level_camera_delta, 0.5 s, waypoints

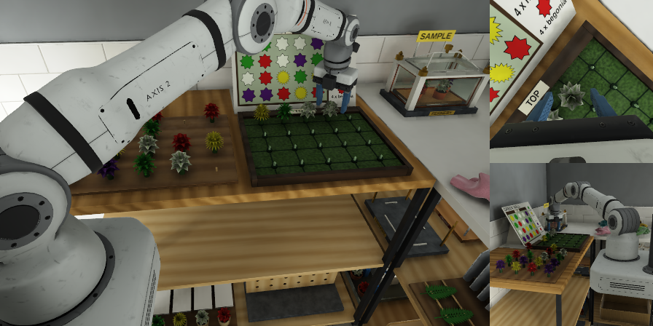R 265 423 821, 12 98 14, 79 -1 -62, 68. Base. Camera 499, 1 62 78, 100 -2 0

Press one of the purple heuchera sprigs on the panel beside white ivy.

R418456485500500501500 B500500500
